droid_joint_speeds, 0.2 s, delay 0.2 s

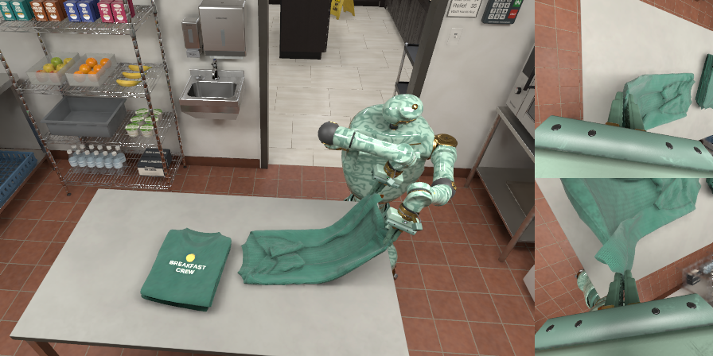R joints 143 13 -103 96 -106 132 27, 438 -86 249, 0 -35 -94, 0 -94 35, 4. L joints 102 -8 -42 48 94 -119 -99, 670 -46 226, 28 -34 -90, -11 -94 32, 6. Torso joints 225. Base. Camera 1588 -345 1297, -74 -11 -66, -15 99 0

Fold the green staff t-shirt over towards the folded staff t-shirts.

[0.08, 0.10, 0.01, -0.02, 0.03, 0.03, -0.11, 0.98, 0.13, -0.08, -0.01, -0.15, -0.05, 0.00, -0.04, 0.96, 0.000, 0.000, 0.000, 0.00]
